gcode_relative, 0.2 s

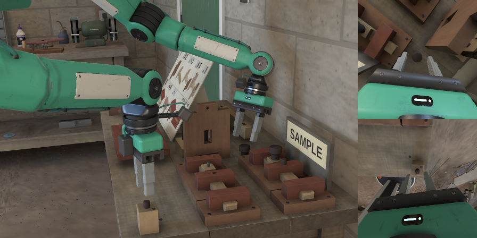R 463 -129 103, 1 0 -100, 59 -81 0, 35. L 646 294 68, -20 -26 -94, -78 63 0, 56. Base. Camera 698 -900 495, -19 93 -30, 98 19 -4

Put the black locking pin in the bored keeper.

T1 G91 G1 X-0.5 Y0.0 Z-13.2
